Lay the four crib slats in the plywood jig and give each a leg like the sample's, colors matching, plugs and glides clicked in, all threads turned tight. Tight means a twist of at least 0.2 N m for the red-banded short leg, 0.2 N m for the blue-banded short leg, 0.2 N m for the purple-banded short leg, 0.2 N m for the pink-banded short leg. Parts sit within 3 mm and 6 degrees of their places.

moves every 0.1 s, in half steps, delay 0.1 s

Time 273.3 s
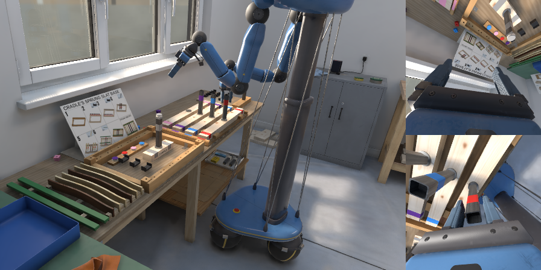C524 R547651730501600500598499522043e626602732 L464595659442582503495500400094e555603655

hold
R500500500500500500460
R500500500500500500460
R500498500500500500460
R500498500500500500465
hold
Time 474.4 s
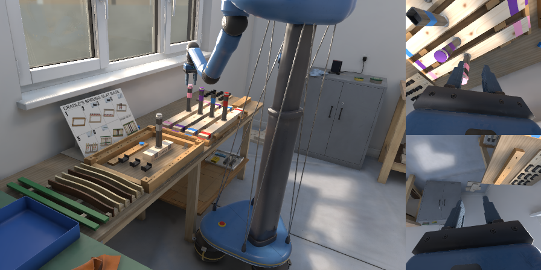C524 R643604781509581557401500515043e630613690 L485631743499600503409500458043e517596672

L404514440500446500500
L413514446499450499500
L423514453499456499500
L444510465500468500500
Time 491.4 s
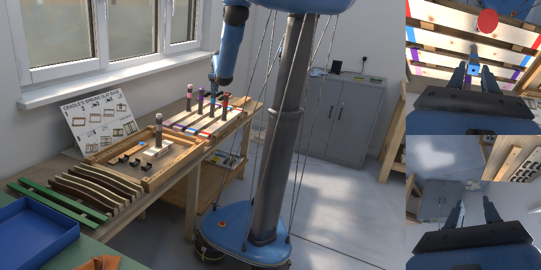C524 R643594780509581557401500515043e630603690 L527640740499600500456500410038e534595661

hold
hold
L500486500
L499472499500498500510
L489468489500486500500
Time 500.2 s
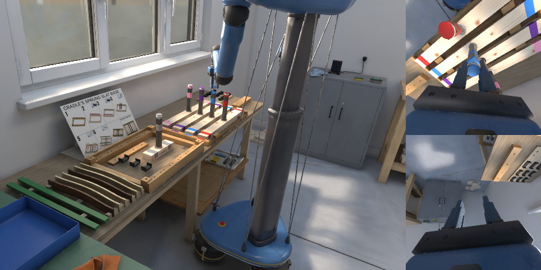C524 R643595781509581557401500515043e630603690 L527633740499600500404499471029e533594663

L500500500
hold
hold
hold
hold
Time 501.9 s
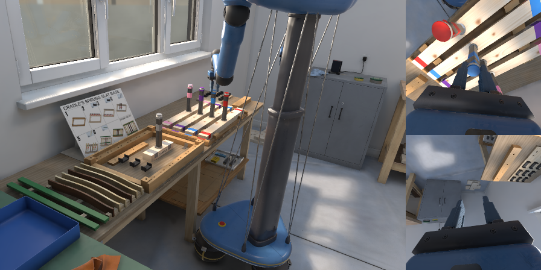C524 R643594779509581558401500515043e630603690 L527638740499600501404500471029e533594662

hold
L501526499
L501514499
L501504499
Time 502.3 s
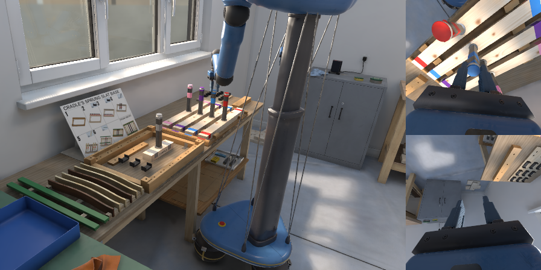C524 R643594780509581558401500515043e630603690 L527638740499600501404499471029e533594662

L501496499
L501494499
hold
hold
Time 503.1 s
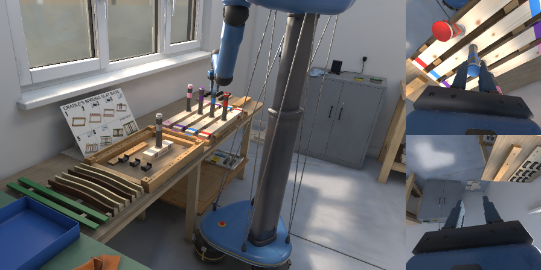C524 R643594781509581557401500515043e630603690 L527638740500600500404500471029e533595662

hold
hold
hold
hold
hold
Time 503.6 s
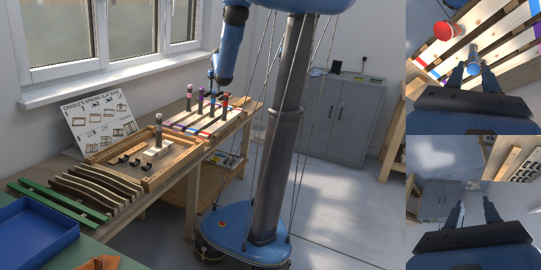C524 R643594781509581557401500515043e630603690 L527638740500600501404500471043e533595662

hold
hold
hold
L500486500
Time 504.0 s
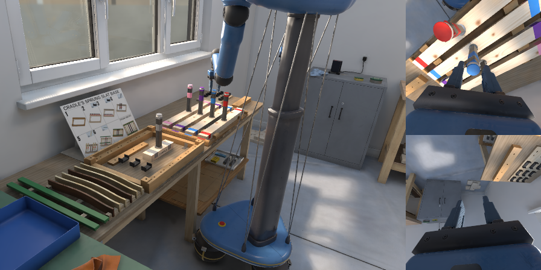C524 R643594781509581557401500515043e630603690 L527638740500600500404500471043e533595662

L497472497500500500540
L483468486503496503540
L464470471506490508540
L441474451509482514540
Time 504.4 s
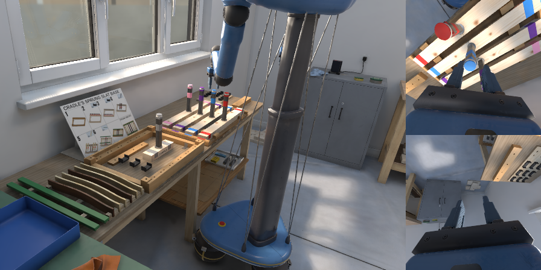C524 R643595781509581557401500515043e630603690 L524632738498600502405499469045e533595661

L420478433510476515540
L411480422513474515527
L411476419513474515500
L414472419510474515500
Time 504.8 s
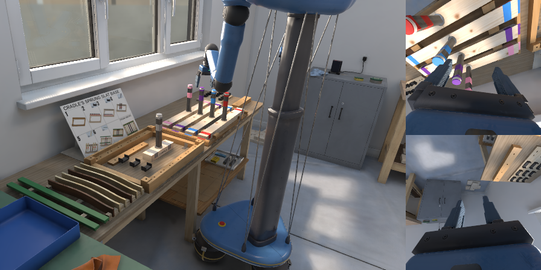C524 R643594781509581557401500515043e630603690 L507627723486598510413492452094e531600648

L417468419509474514500
L417464419510474513500
L418462418510474513500
L418458418509474511500
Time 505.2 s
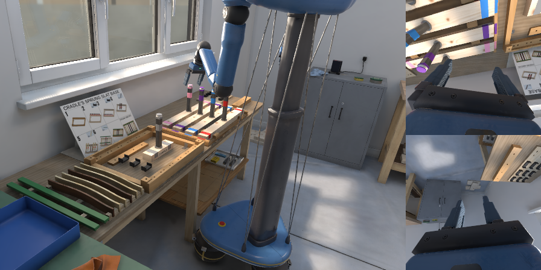C524 R643594781509581557401500515043e630603690 L488619705474596514425489435094e532602635

L420456416509474511500
L421456418509476511500
L421454418509476511500
L421452418511476511500
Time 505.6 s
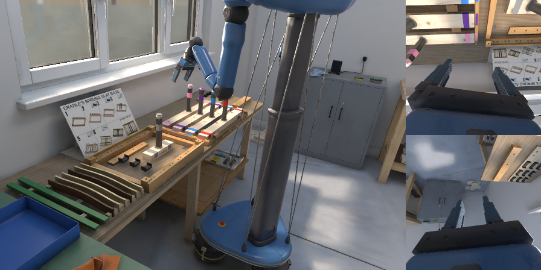C524 R643594780509581557401500515043e630603690 L473611689465593515438489422094e532603628

L421454418511476511500
L421458418511476511500
L418462418513476513500
L423468425514478514500
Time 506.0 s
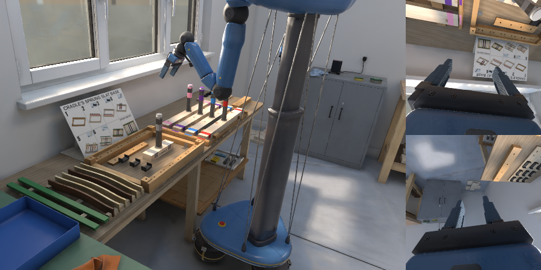C524 R643594781509581557401500515043e630603690 L456601671455588516454493412094e530603627

L433474432513480513500
L450482448510486510500
L467488468507492507500
L483494486
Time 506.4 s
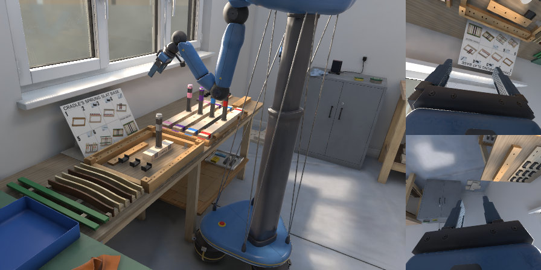C524 R643594780509581557401500515043e630603690 L441595655445582518468499405094e527603626

hold
L500500500500498500500
hold
hold
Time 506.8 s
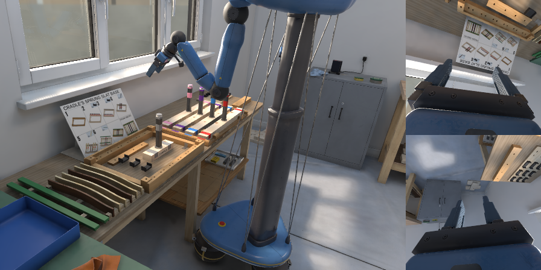C524 R643594781509581557401500515043e630603690 L440595654444581518469500405094e527603626

hold
hold
hold
hold
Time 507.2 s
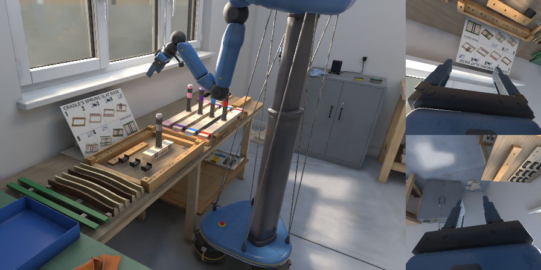C524 R643594780509581557401500515043e630603690 L440595654444581518469500405094e527603626

hold
hold
hold
hold
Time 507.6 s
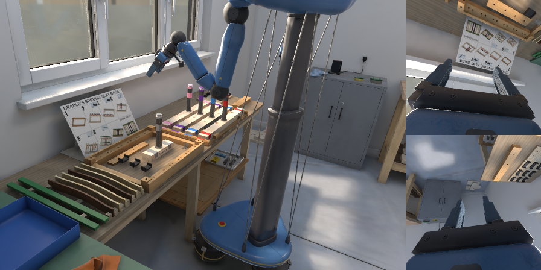C524 R643594781509581557401500515043e630603690 L440595654444581518469500405094e527603626

done
